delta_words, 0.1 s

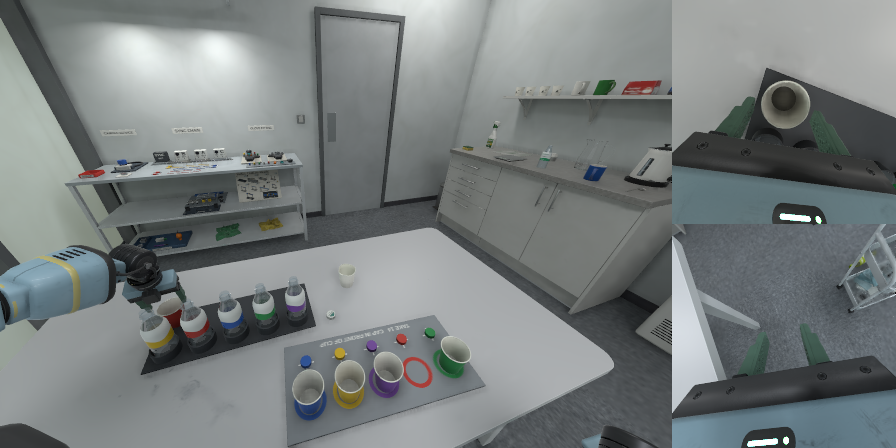R 505 589 103, 57 82 5, 10 -1 -100, 44. L -518 547 478, -12 97 23, 90 1 43, 78. Base. Camera 647, 0 49 87, 100 0 0

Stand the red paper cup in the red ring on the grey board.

R right 0 L down 30 away 10 tipaway 0 close 7 B500500500
